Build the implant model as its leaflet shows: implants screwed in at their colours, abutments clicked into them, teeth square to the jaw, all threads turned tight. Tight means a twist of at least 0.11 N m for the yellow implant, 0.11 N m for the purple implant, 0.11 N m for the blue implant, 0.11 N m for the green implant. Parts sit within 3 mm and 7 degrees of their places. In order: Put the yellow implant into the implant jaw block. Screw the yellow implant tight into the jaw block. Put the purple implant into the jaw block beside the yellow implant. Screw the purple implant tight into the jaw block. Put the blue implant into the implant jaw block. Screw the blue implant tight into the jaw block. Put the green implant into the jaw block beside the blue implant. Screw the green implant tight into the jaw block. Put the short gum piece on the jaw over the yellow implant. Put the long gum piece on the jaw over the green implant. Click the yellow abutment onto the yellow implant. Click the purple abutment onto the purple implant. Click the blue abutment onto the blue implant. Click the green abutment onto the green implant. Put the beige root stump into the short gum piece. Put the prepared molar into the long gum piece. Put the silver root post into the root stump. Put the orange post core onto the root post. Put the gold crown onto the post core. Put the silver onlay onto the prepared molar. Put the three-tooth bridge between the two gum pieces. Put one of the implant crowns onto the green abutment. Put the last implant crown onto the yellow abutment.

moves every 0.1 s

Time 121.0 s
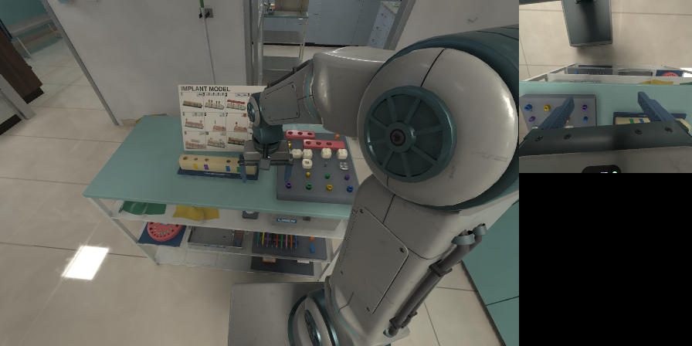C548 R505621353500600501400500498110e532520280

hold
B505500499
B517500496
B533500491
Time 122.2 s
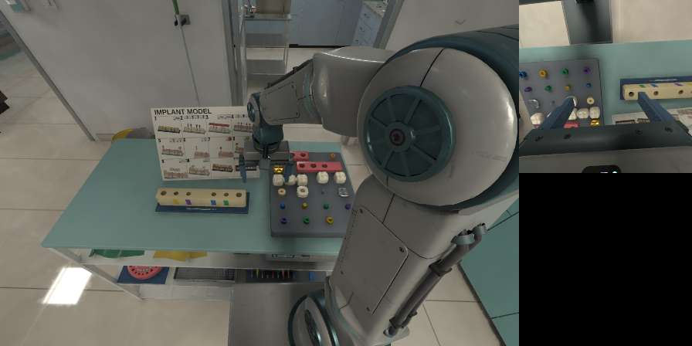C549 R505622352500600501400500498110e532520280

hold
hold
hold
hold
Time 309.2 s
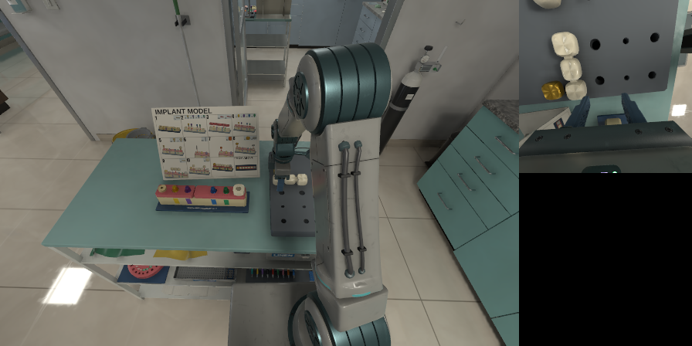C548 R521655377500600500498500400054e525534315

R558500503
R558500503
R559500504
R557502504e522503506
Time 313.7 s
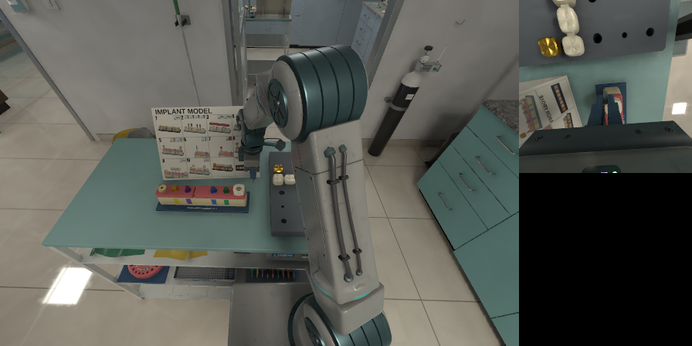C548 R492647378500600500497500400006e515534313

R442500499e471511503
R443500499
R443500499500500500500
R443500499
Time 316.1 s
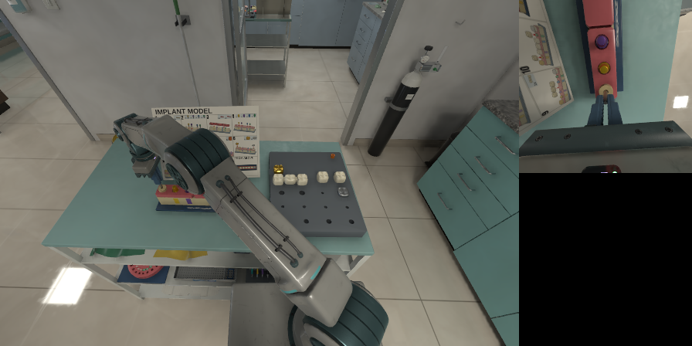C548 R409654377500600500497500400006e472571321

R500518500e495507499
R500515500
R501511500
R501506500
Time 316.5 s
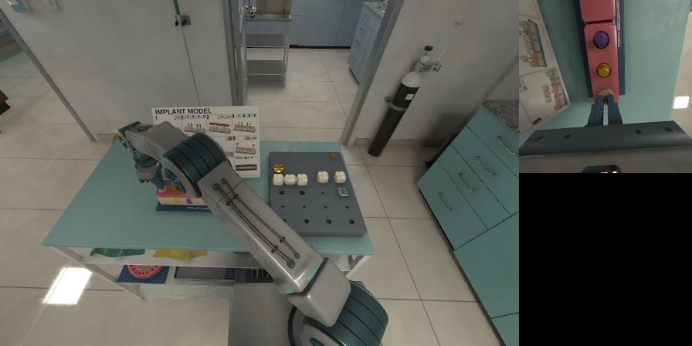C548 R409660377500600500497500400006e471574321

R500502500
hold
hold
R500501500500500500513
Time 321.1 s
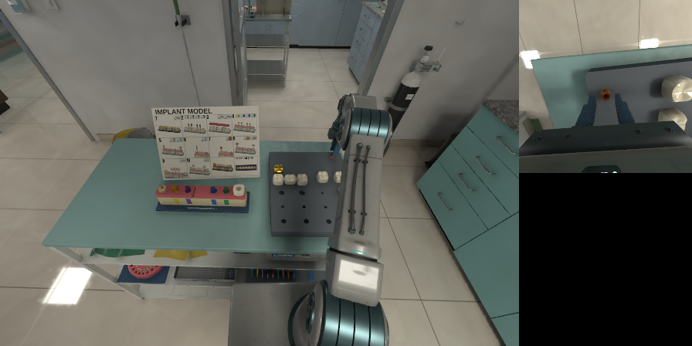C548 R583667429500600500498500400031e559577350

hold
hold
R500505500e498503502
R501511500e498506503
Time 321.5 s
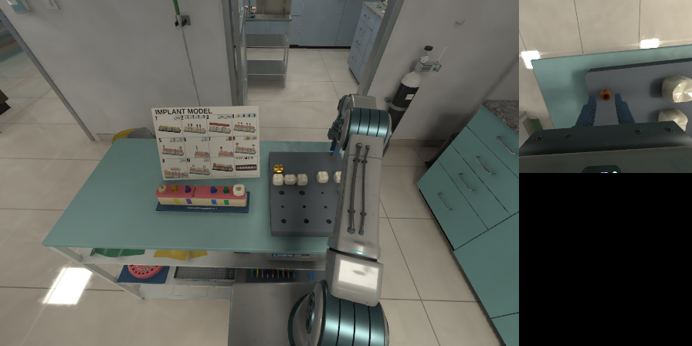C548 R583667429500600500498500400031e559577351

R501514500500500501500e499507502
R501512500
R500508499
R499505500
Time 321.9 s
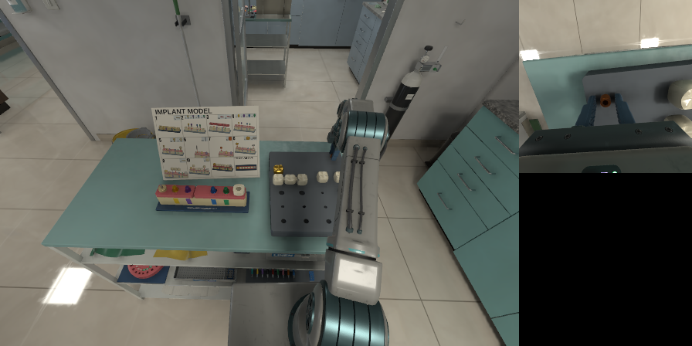C548 R583672429499600500498500400031e558579352

hold
R500500500
hold
R500500500500500500468
R500500500
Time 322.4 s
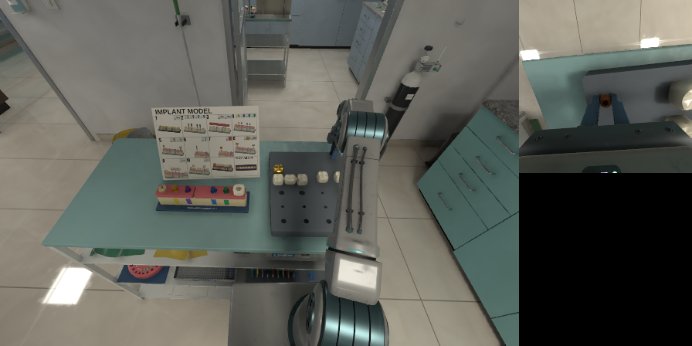C548 R583672429499600500498500400020e558580352

hold
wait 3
R500486500
R500472500
R497455499
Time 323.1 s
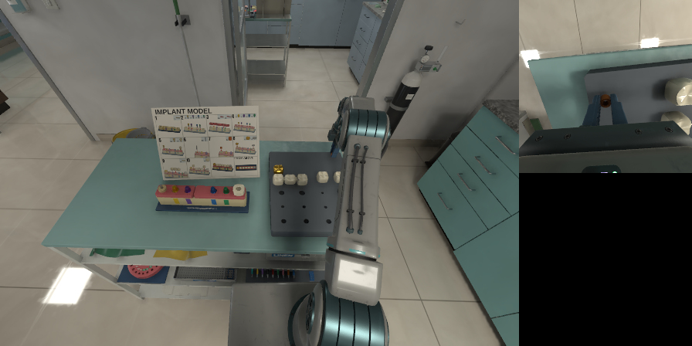C548 R583667429500600500498500400016e558577351

R491450497
R476454493
R462465488
R450480485
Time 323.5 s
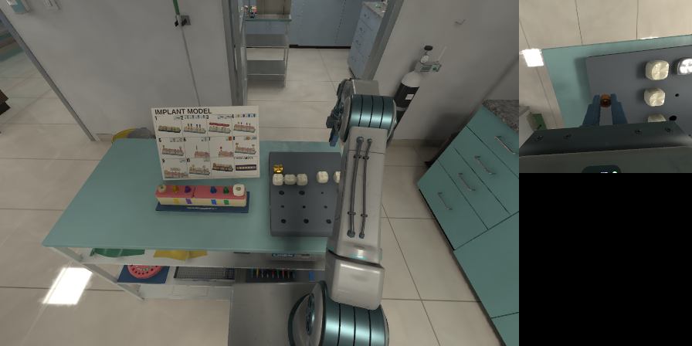C548 R574650427499600500497500400016e553565345

R446491484
R444499483
R443500482
R443499482
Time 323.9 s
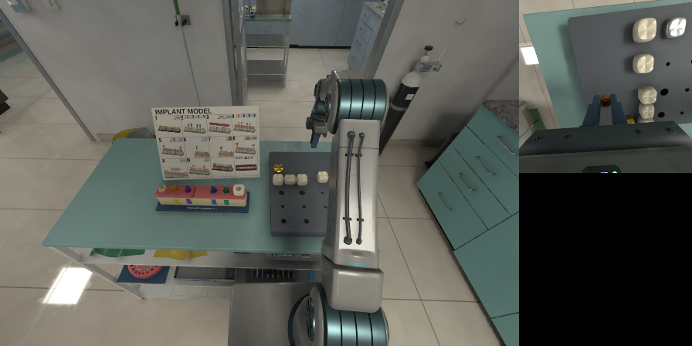C548 R552648420499600500497500400016e542554340

R443499483
R444500483e470488488
R443500483500500499500e469489489
R443500483e471491489
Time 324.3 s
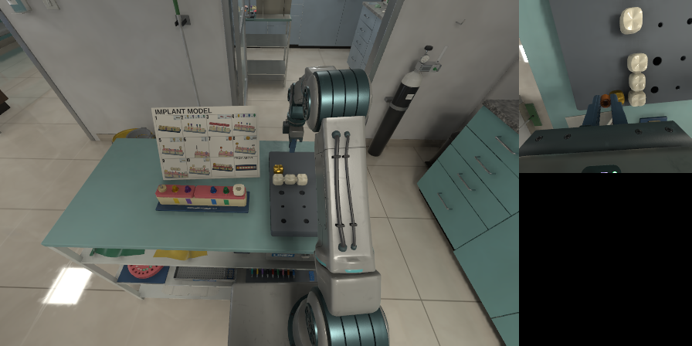C548 R530647413500600500497500400016e531549335

R443499483e474492489
R444501483e475495490
R444500483e475496490
R444500483
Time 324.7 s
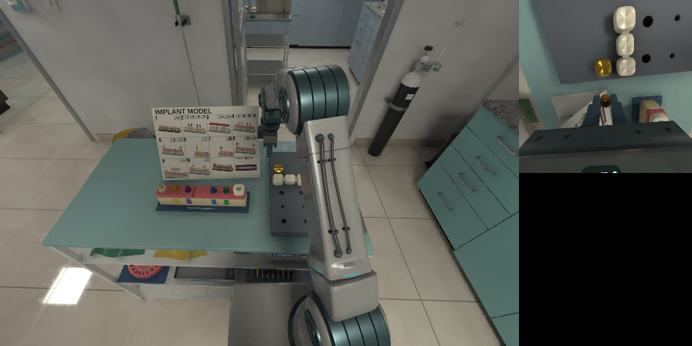C548 R507648407500600501497501400016e520546330

R444500482
R444500483
R444499483
R444500483
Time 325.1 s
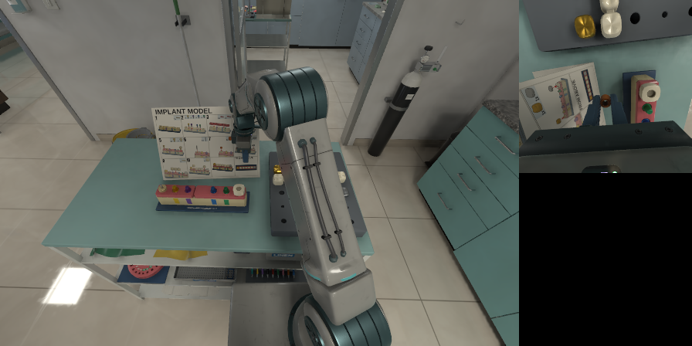C548 R484647400500600501497501400016e511546327

R443500483
R443500483
R443500483
R444500483
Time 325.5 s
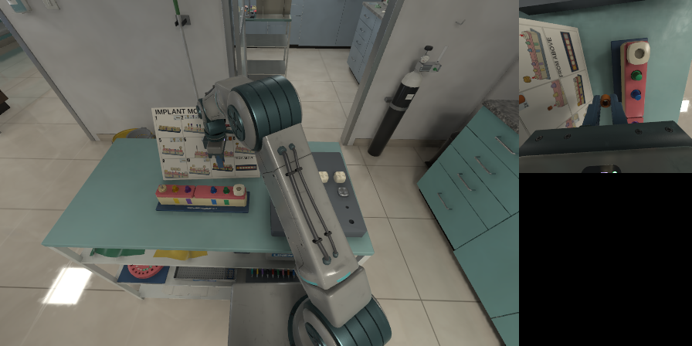C548 R462647393500600501497501400016e500549324

R444500483e470513494
R444500483e469515493
R444500483
R444500483
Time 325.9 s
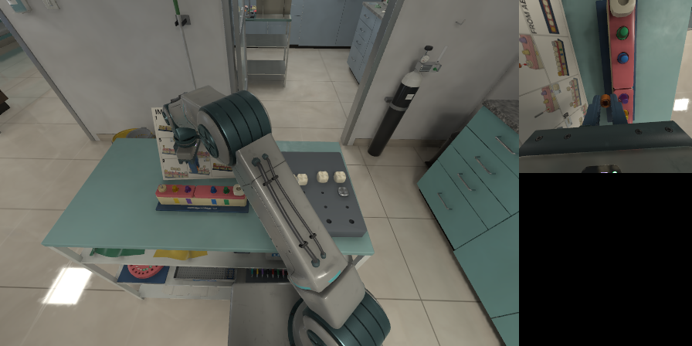C548 R439647386500600500497500400016e489554322

R444500484
R444502483
R447503484
R457506487500500500500
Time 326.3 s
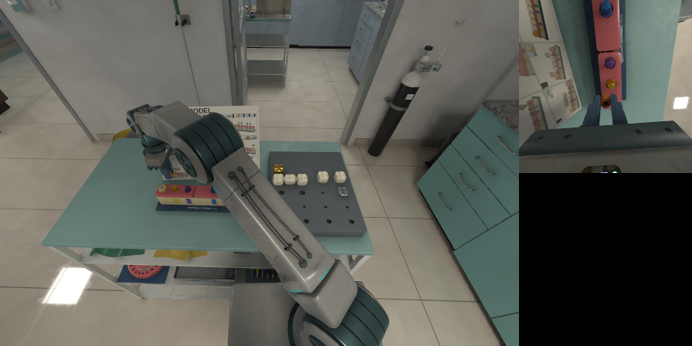C548 R417648379500600500497500400016e477564320

R470509491
R485508496
hold
hold
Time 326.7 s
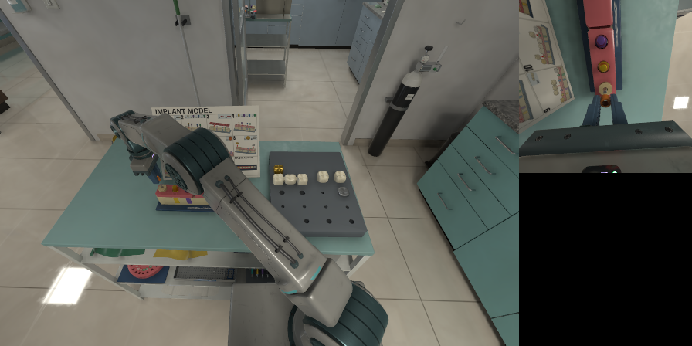C548 R409650377500600501497501400016e473570320

hold
R500500500
R500504500
R501513500
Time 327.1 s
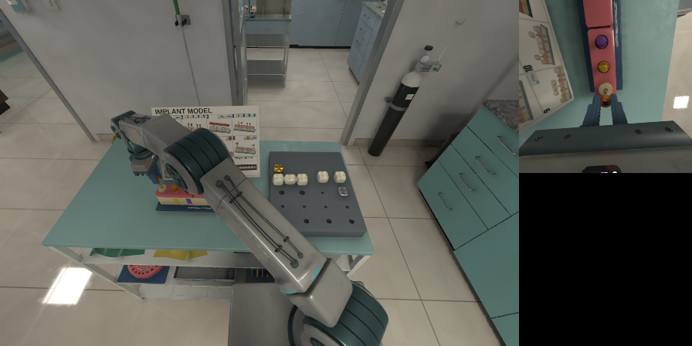C548 R409651377500600501497501400016e472570320

R501520500
R501522501
R500517501500500501500
R501513500
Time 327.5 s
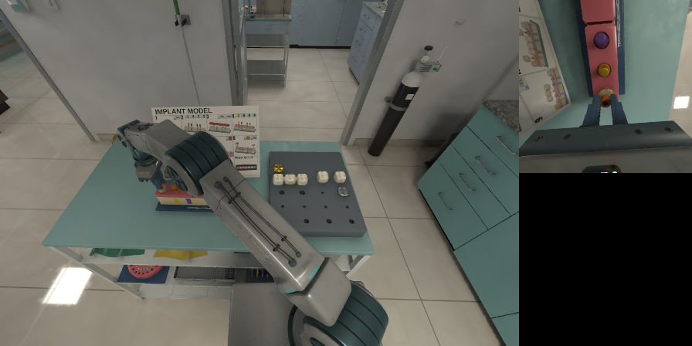C548 R409659377500600500497500400016e472573321

R501508499
R500504499
R500501500
hold
hold
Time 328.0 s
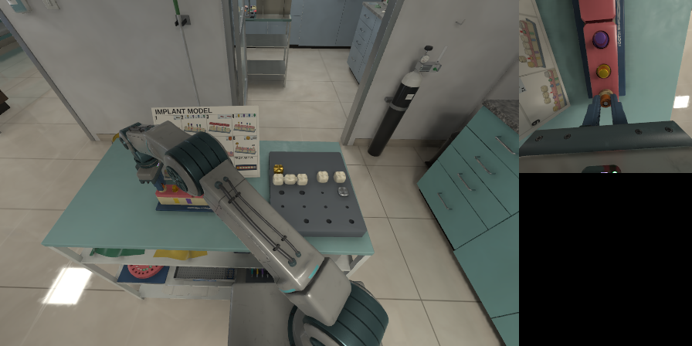C548 R409661377499600500497500400016e472574322

R500501500500500500513
hold
hold
R500499500
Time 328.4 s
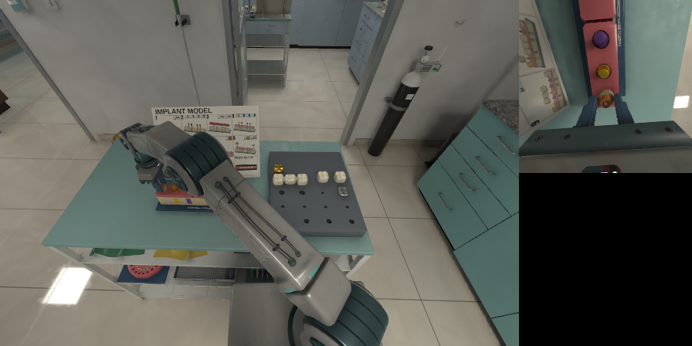C548 R409661377499600500497500400029e472574322

hold
hold
hold
R503488501500503500500
R509477502500507500500
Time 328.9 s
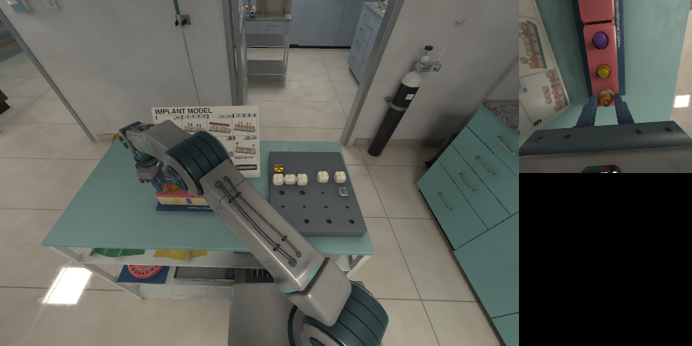C548 R410658377499600500495500400029e472573321

R526476507500515500500
R543486512500521499500
R554494515499522499500
R556498515499520500500e523474500
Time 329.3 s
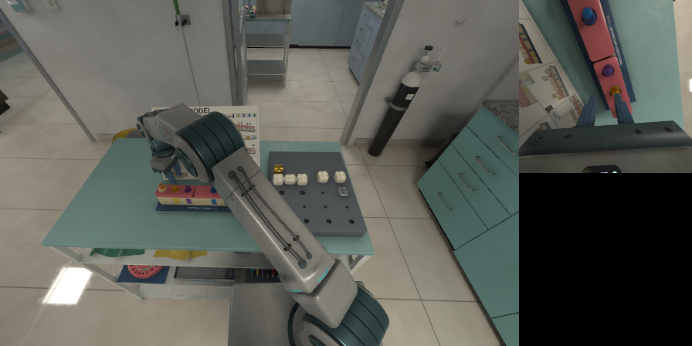C548 R423653381500600500472500404029e479563321

R557499515500519500500
R556499515500519500500
R556499515500519499500
R556500515499519499525
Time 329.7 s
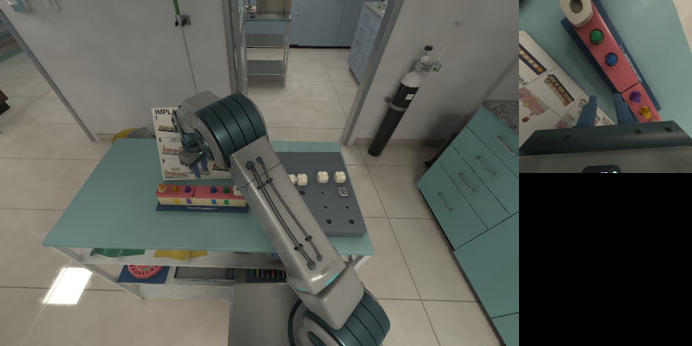C548 R446653387499600500448500415029e488554321

R556500515500519500500
R556500515500519500500
R556499515500519500500
R556500515499519499500
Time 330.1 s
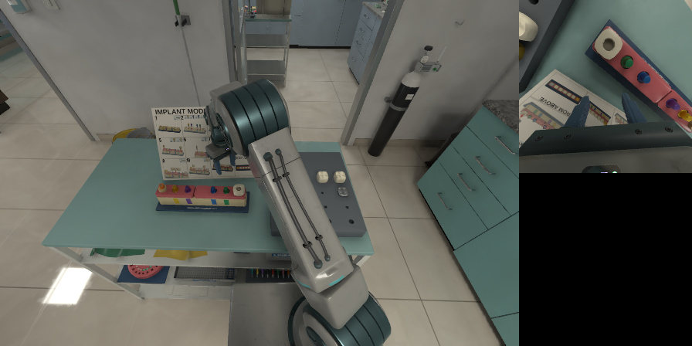C548 R471653394499600500425499434054e497550323

R556500516499519499500
R556500516500519499500e516497507
R556500515500519500500e516498507
R556500515500519500500
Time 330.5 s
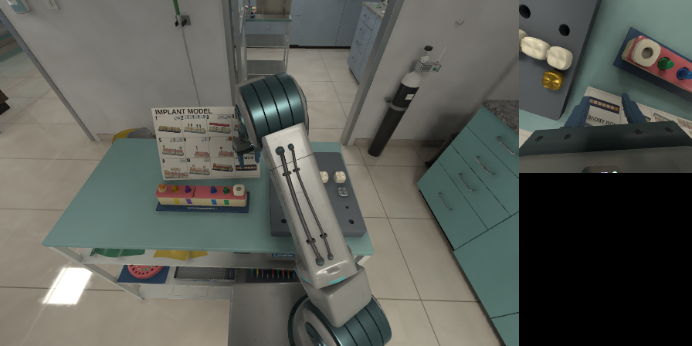C548 R493653400499600500410499456054e504548326

R556500515500519500500
R555502515500519500500
R550510513500520500500
R543518512500519499500
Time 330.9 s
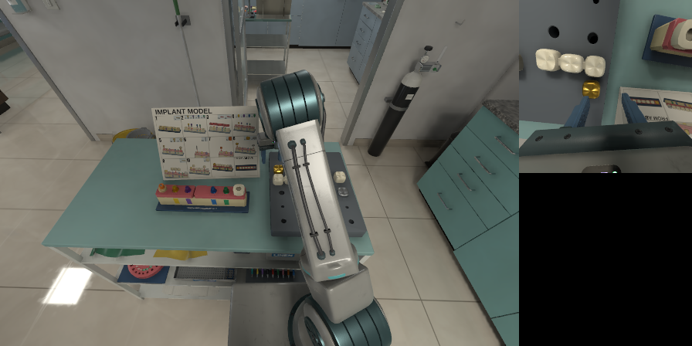C548 R514656406499600500402499481054e512550331

R529525508500516499500
R516525504500511499500
R505517501
hold
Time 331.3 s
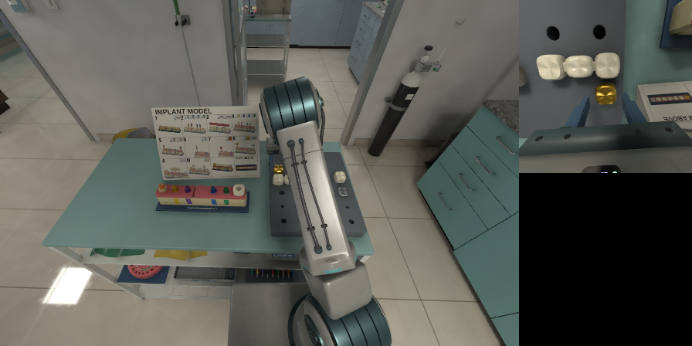C548 R521664407500600499400500494054e514555336

hold
R500500500
hold
R500504500
R500511500
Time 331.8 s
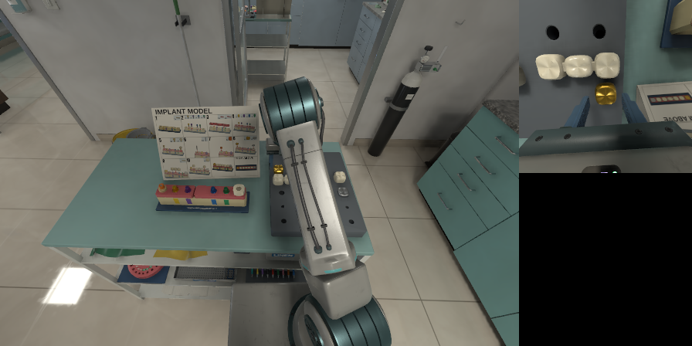C548 R521664408500600500400500494054e514555336

R500517500
R500519501
R500515500
R500509500
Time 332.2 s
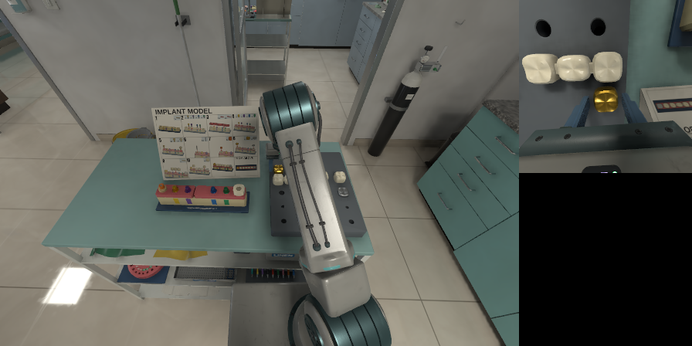C548 R521671408500600500400500494054e513558339

hold
hold
R500500500500500501460
R500500500500500501460
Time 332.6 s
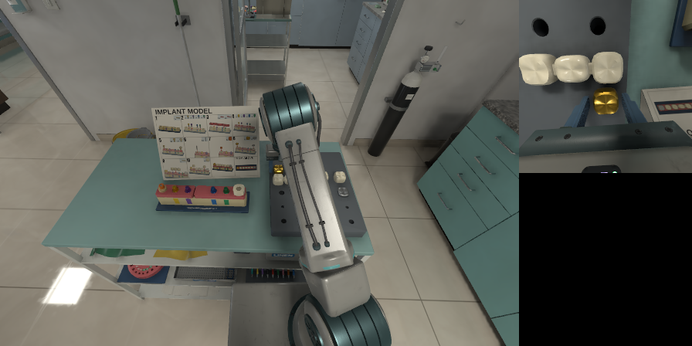C548 R520672408500600500400500494050e514559339

R500500500500500500460
R500499500500500500490
R500499500500500500490
R500500500500500500490
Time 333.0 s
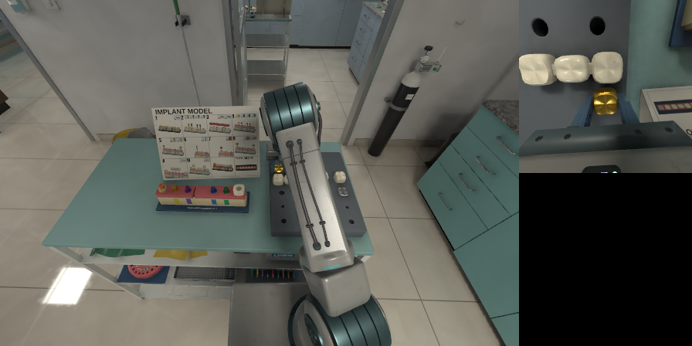C548 R521672408500600500400500494040e514559339

R500500500
hold
hold
hold
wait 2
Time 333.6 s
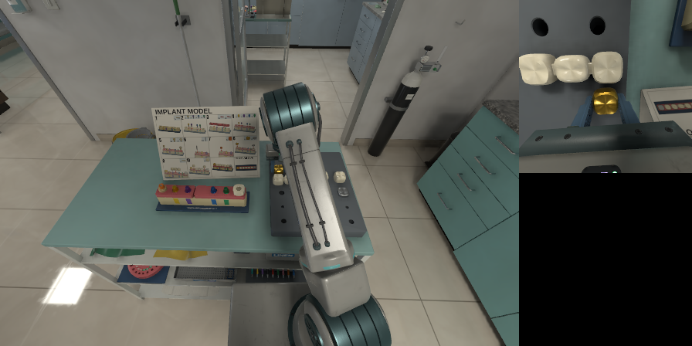C548 R520672408500600500400500494040e514559339

R500487500
R500474500
R499460500501498500500
R496456498500494500500e499480482
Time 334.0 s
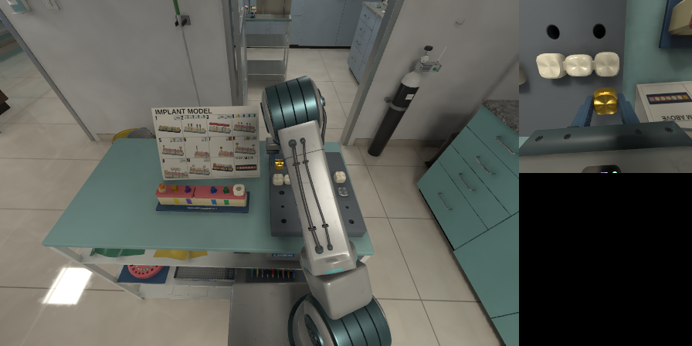C548 R520663408500600500400500493040e514554336

R485454496500489500500
R471458492500485500500
R458471489500482500500
R450486486500481500500
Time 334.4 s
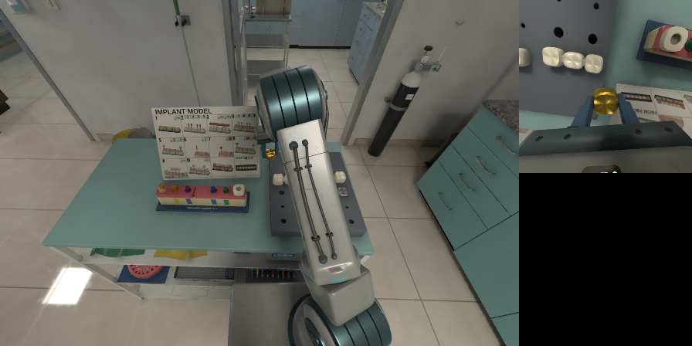C548 R508646405500600500404500472040e512546328

R445497485499481500500
R444499484499481500500
R444500484500481500500
R445500485500481500500
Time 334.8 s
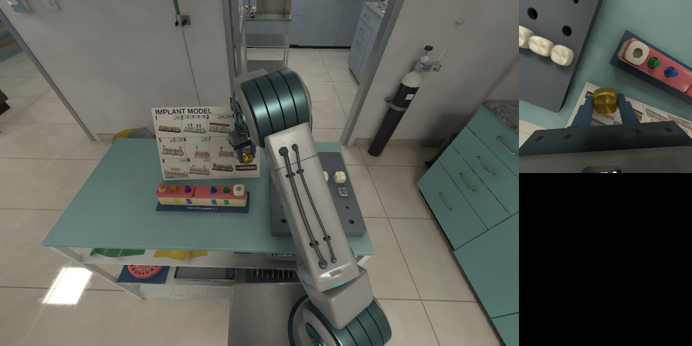C548 R486646398500600500415500447040e505546323

R445500485500481501500
R445500485500481501500e479506493
R445500485500481501500
R444500484500481500500
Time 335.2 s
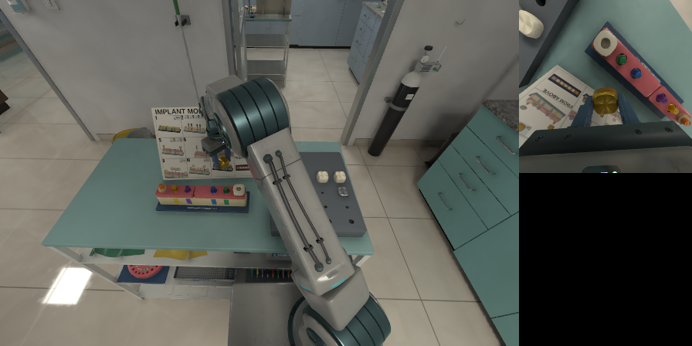C548 R463646392500600500432499427040e497548321

R445500485500481500500
R445500485500481500500
R445499485500481501500
R444500484500482501500
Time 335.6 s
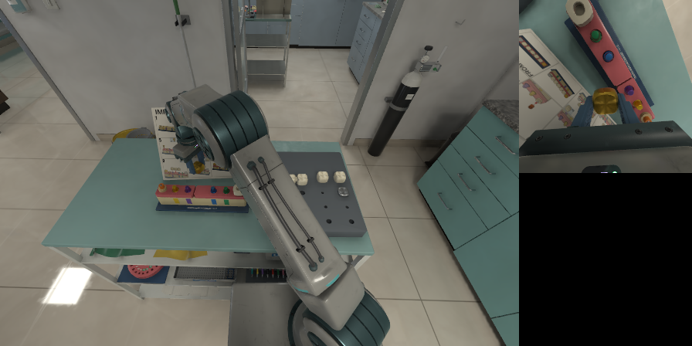C548 R444646387500600499450500413040e489553320

R445500485500482501500
R445500485501481500500
R446501486501480500500
R448503485500479500500
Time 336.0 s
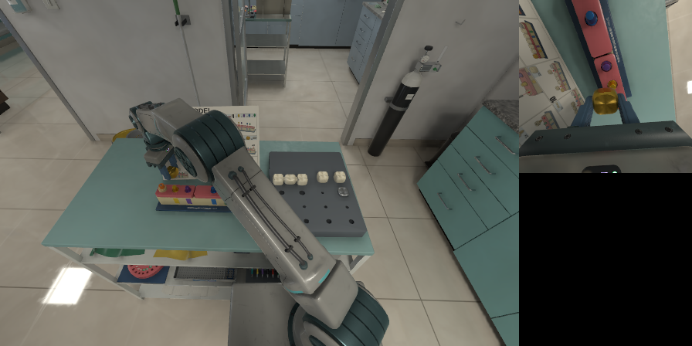C548 R422646381500600500475500403040e479561320

R459507489500481501500
R471509492500484501500
R486506496500490501500
R495503498
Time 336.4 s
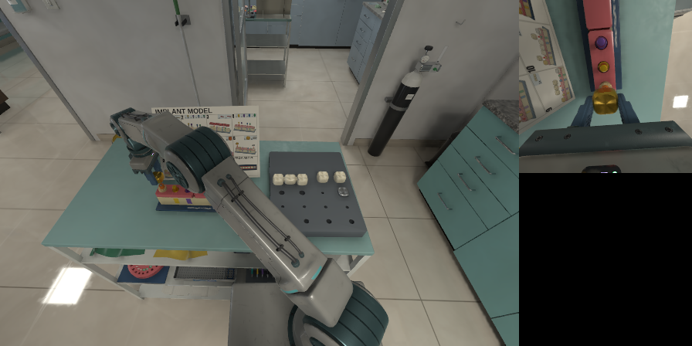C548 R409649377500600500497500400040e473570320

hold
R501500500500500500500
hold
R500503500
R500511500
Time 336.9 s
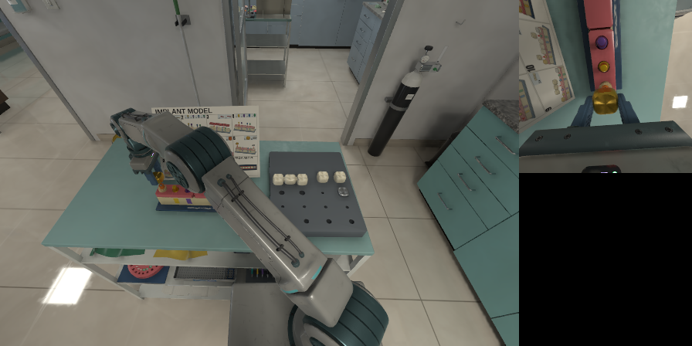C548 R409649377500600500497500400040e473570321

R501517500
R501519500
R501516500
R501515500
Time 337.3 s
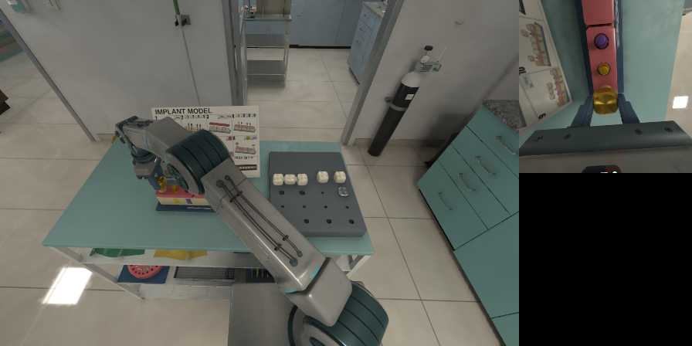C548 R409656377500600500497500400040e472572321

R500512500
R500510500
R500506500
hold
